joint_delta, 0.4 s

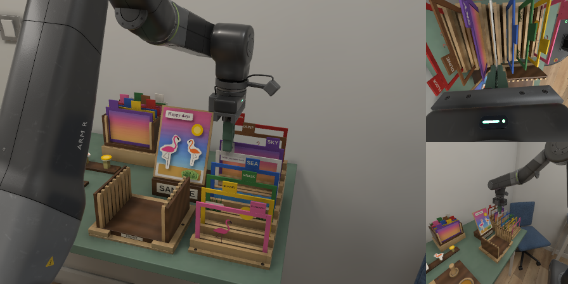R joints 9 37 68 0 75 83, 598 -156 184, 0 0 -100, -100 5 0, 2. Torso joints 398. Camera -144 -274 518, 90 18 -40, 22 -97 4

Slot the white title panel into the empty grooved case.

R500483470500547500498
